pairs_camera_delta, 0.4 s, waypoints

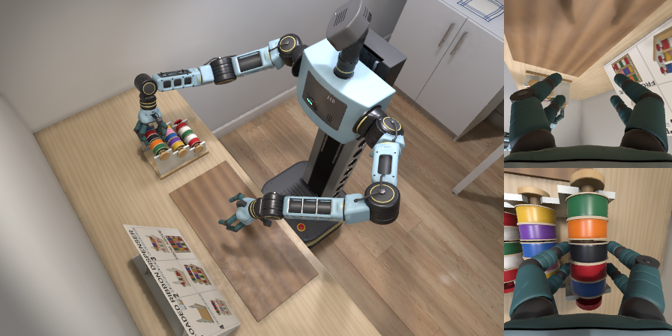R -393 -119 1435, -5 81 58, -77 34 -54, 48, tips 19 -31 130, 19 33 131, -19 33 131, -19 -32 131. L -72 157 1249, -62 19 76, -38 78 -49, 72, tips 19 44 131, 19 -44 131, -19 -44 131, -19 44 131. Base. Camera 1333, 4 -52 -86

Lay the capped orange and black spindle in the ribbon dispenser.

R: position x=-1 y=+5 z=+10 grip=-15 thumb thumb_x=+0 thumb_y=+20 thumb_z=-5 index index_x=+0 index_y=-32 index_z=-11 middle middle_x=+0 middle_y=-33 middle_z=-12 ring ring_x=+0 ring_y=+33 ring_z=-12 | L: position x=+0 y=+0 z=+0 grip=-1 thumb thumb_x=+0 thumb_y=+0 thumb_z=+0 index index_x=+0 index_y=+0 index_z=+0 middle middle_x=+0 middle_y=+0 middle_z=+1 ring ring_x=+0 ring_y=+0 ring_z=+1 | base forward=+0 left=+0 turn_left=+0.0
